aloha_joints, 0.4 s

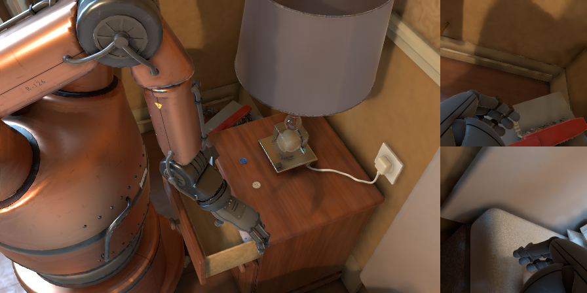R joints -42 69 -19 119 36 -33 -4, 428 27 774, 0 0 -100, 100 0 0, 81, tips 13 -10 103, 18 89 104, 3 90 105, -11 90 102. L joints 103 102 25 76 -5 -56 72, 113 558 481, 61 60 -52, 77 -30 56, 48, tips 13 -9 104, 18 -70 105, 4 -70 105, -10 -70 102. Torso joints 118. Camera 552 -374 1550, -25 58 -77, 92 40 0
[1.794, 1.779, 0.444, 1.334, -0.082, -0.970, 1.261, 0.59, 0.013, -0.009, 0.104, 0.018, -0.070, 0.105, 0.004, -0.070, 0.105, -0.010, -0.070, 0.102, -0.728, 1.197, -0.324, 2.078, 0.632, -0.573, -0.069, 1.00, 0.013, -0.010, 0.103, 0.018, 0.089, 0.104, 0.003, 0.090, 0.105, -0.011, 0.090, 0.102, 0.118]

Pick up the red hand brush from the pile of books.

[1.798, 1.767, 0.444, 1.356, -0.078, -0.978, 1.259, 0.59, 0.013, -0.009, 0.104, 0.018, -0.070, 0.105, 0.004, -0.070, 0.105, -0.010, -0.070, 0.102, -0.734, 1.184, -0.328, 2.085, 0.636, -0.566, -0.074, 1.00, 0.013, -0.010, 0.103, 0.018, 0.089, 0.104, 0.003, 0.090, 0.105, -0.011, 0.090, 0.102, 0.076]
